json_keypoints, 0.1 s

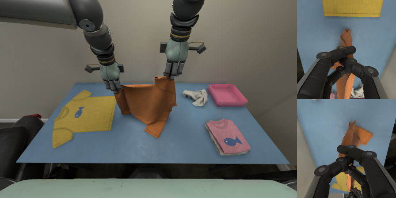R 501 -95 346, 8 1 -100, -100 0 -8, 0, tips 0 5 139, 23 -8 140, 0 17 150, -23 -9 140. L 496 156 269, 8 1 -100, 100 0 8, 0, tips 0 -5 140, 23 8 140, 0 -17 150, -23 7 141. Base. Head 0 49. Camera 133 1 602, 66 0 -75, 0 -100 0
{"right": {"points": [491.4, -96.7, 465.7, 511.2, -95.3, 347.0, 491.3, -95.4, 345.3], "thumb": [0.0, 5.0, 139.2], "index": [23.0, -8.5, 139.7], "middle": [0.0, 17.3, 149.6], "ring": [-23.0, -9.0, 140.0]}, "left": {"points": [487.2, 154.9, 388.4, 506.5, 155.7, 269.6, 486.5, 155.6, 268.0], "thumb": [0.0, -4.9, 139.5], "index": [23.0, 8.3, 140.4], "middle": [0.0, -16.7, 149.7], "ring": [-23.0, 7.4, 141.1]}, "base": [0.0, 0.0, 0.000], "head": [0.002, 0.849]}

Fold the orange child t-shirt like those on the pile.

{"right": {"points": [494.5, -97.4, 464.1, 515.8, -96.0, 345.6, 495.9, -96.0, 343.7], "thumb": [0.0, 18.4, 129.4], "index": [23.0, -8.8, 139.5], "middle": [0.0, -9.7, 138.5], "ring": [-23.0, -9.2, 139.8]}, "left": {"points": [489.8, 155.4, 387.4, 510.5, 156.1, 268.8, 490.6, 156.1, 267.0], "thumb": [0.0, -18.7, 129.5], "index": [23.0, 7.5, 140.5], "middle": [0.0, 9.9, 138.9], "ring": [-23.0, 8.9, 140.2]}, "base": [-0.1, 0.1, 0.000], "head": [0.005, 0.850]}
